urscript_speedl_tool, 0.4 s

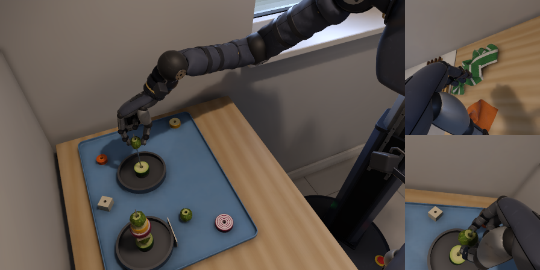R -176 633 569, 0 94 -34, -100 0 0, 12, tips 15 28 124, 15 64 126, 6 45 65, -10 42 58, -22 41 52. L 240 497 138, 0 100 0, 67 0 75, 96, tips 15 12 123, 21 -106 124, 4 -106 125, -13 -107 122, -28 -104 102. Base. Camera 1642, 0 73 68, 100 0 0

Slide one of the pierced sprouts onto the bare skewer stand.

speedl(in_tool([-0.061, -0.001, 0.166, 0.00, 0.00, 0.00]), a=5) # right
rq_move(254) # right
set_thumb([0.000, 0.000, 0.000]) # right
set_index([0.000, 0.000, 0.000]) # right
set_middle([0.000, 0.000, 0.000]) # right
set_ring([0.000, 0.000, 0.000]) # right
set_little([0.000, 0.000, 0.000]) # right
speedl(in_tool([0.000, 0.000, 0.000, 0.00, 0.00, 0.00]), a=5) # left
rq_move(0) # left
set_thumb([0.000, 0.000, 0.000]) # left
set_index([0.000, 0.000, 0.000]) # left
set_middle([0.000, 0.000, 0.000]) # left
set_ring([0.000, 0.000, 0.000]) # left
set_little([0.000, 0.000, 0.000]) # left
set_base([0.000, 0.000, 0.000])
